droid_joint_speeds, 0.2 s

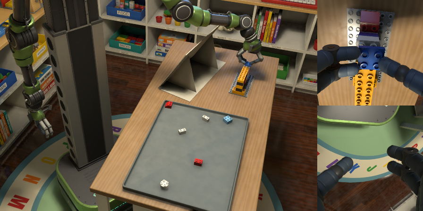R joints -11 -29 30 0 -18 0, -78 -252 627, 38 8 -92, 90 19 39, 45, tips 0 -32 145, 12 30 147, -12 30 147. L joints 69 26 51 31 -49 127, 325 744 887, -2 -1 -100, 86 51 -2, 21, tips 0 18 129, 12 -20 130, -12 -20 130. Torso joints 803. Base. Camera 1347 -600 1989, -61 45 -65, 59 81 1

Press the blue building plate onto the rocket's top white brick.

[0.00, 0.00, 0.00, 0.00, 0.00, 0.00, 0.64, 0.000, 0.000, 0.000, 0.000, 0.000, 0.000, 0.000, 0.000, 0.000, 0.01, 0.03, -0.05, 0.01, 0.01, -0.01, 0.95, 0.000, 0.000, 0.000, 0.000, 0.000, 0.000, 0.000, 0.000, 0.000, 0.000, 0.000, 0.000, 0.00]
